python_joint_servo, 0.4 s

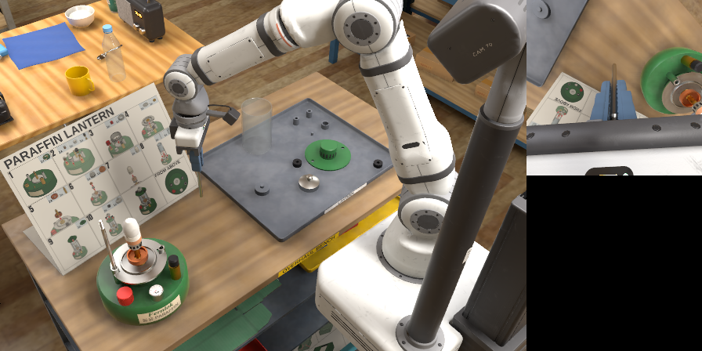R joints -34 20 105 0 56 -10, 471 271 247, -1 -1 -100, -69 72 0, 7. Torso joints 559. Base. Camera -320 721 1074, 56 -45 -69, -63 -78 0
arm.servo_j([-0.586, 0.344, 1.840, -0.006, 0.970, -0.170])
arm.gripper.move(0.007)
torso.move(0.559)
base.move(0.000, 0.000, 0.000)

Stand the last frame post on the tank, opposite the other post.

arm.servo_j([-0.775, 0.417, 1.720, 0.003, 1.015, 0.013])
arm.gripper.move(0.000)
